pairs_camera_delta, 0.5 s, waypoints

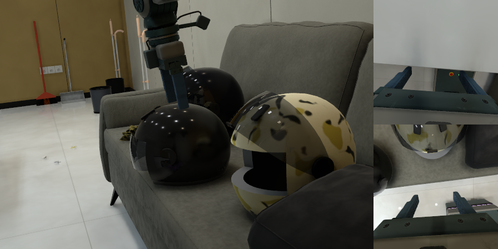R -21 -52 941, 20 94 26, 29 20 -94, 80. L -844 -21 817, 8 97 23, 94 -15 30, 110. Camera 469, -8 -97 -23

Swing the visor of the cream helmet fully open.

R: position x=-17 y=-7 z=-6 rotation rx=+0.6 ry=+0.4 rz=-1.4 | L: position x=+0 y=+0 z=+0
